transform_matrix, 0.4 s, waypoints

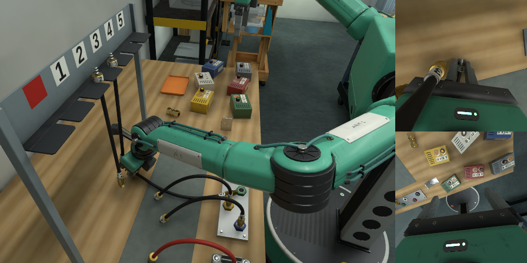R 572 -74 1115, 0 0 -100, 0 -100 0, 110. L 737 470 820, 38 -6 -92, -20 -98 -1, 18. Camera 379 922 1450, 25 -72 -64, -93 -35 4
right matrix: 1.000 0.000 -0.002 0.572 0.000 -1.000 -0.001 -0.074 -0.002 0.001 -1.000 1.115; gripper: 0.110
left matrix: 0.902 -0.197 0.383 0.737 -0.186 -0.980 -0.065 0.470 0.389 -0.013 -0.921 0.820; gripper: 0.018

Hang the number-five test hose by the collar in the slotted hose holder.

right matrix: 1.000 0.001 -0.001 0.571 0.001 -1.000 -0.001 -0.074 -0.001 0.001 -1.000 1.116
left matrix: 0.766 -0.104 0.635 0.696 -0.102 -0.994 -0.040 0.463 0.635 -0.034 -0.772 0.906; gripper: 0.000
